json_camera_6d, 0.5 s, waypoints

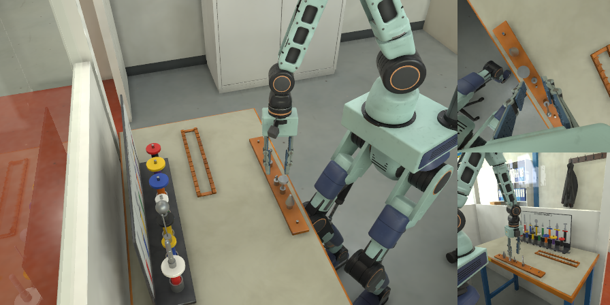R 144 41 1230, 3 83 56, -100 1 5, 42. Base. Camera 946, -4 -74 -67
{"arm": {"position": [0.144, 0.041, 1.230], "rotation": [-0.035, 0.561, -0.827, -0.999, 0.005, 0.046], "gripper": 0.042}, "base": [0.000, 0.000, 0.000]}

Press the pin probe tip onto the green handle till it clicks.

{"arm": {"position": [0.143, 0.050, 1.239], "rotation": [-0.035, 0.563, -0.826, -0.999, 0.006, 0.047], "gripper": 0.029}, "base": [0.000, 0.000, 0.000]}
